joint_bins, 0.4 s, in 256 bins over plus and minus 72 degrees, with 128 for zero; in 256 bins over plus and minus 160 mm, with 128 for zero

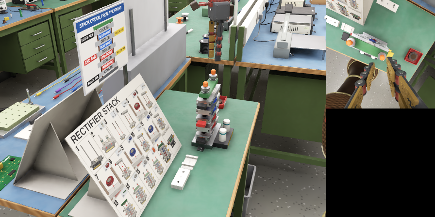R joints 28 14 36 92 0 38 144, 513 -258 310, 0 0 -100, 14 -99 0, 30. Torso joints 426. Camera 665 861 703, 3 -88 -48, -100 -2 -2

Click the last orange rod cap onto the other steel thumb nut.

130 111 127 142 128 132 126 135 128
